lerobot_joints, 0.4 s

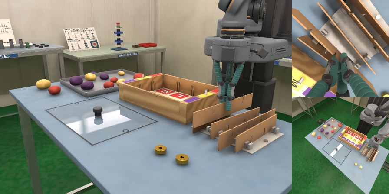R joints -50 26 31 125 -7 28 18, 443 244 69, 0 0 -100, 3 100 0, 7. Torso joints 796. Base. Camera 1079 649 336, -60 -74 -32, -77 63 0
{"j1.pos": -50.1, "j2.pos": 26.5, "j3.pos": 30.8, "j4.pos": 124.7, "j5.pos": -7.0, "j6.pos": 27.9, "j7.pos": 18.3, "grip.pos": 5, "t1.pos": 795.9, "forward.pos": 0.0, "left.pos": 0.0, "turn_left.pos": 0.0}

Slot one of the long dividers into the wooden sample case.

{"j1.pos": -47.5, "j2.pos": 29.6, "j3.pos": 17.1, "j4.pos": 128.3, "j5.pos": -9.8, "j6.pos": 39.9, "j7.pos": 22.4, "grip.pos": 0, "t1.pos": 795.8, "forward.pos": 0.0, "left.pos": -0.2, "turn_left.pos": 0.0}
